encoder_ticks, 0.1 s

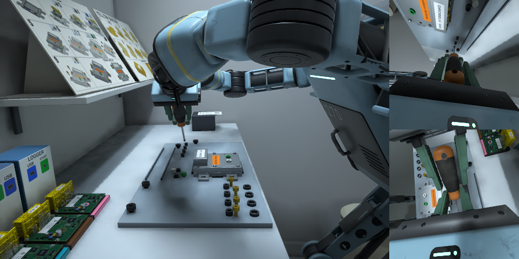R joints 108 29 -66 91 -80 72 -33, 552 -15 154, 0 66 -75, 100 2 2, 26. L joints 137 31 -106 92 134 -46 135, 553 11 173, 2 -71 -71, 100 2 0, 41. Torso joints 364. Base. Camera 451 759 308, 8 -97 -23, -100 -7 -4
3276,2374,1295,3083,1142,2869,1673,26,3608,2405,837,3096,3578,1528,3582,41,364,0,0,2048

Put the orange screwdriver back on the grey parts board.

3276,2375,1295,3084,1142,2869,1673,0,3608,2405,837,3096,3578,1528,3581,48,364,0,0,2048
